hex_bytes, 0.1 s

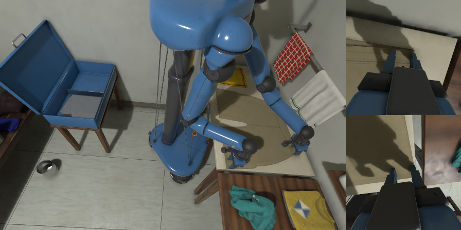R 428 921 342, 0 100 0, -4 0 -100, 40. L 860 915 441, 41 91 -2, -4 0 -100, 40. Base. Camera 1215, 8 81 58, 99 -10 0

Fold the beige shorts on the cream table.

7FE7F18008008008009B98017E98007FC8077FF9B0800800800
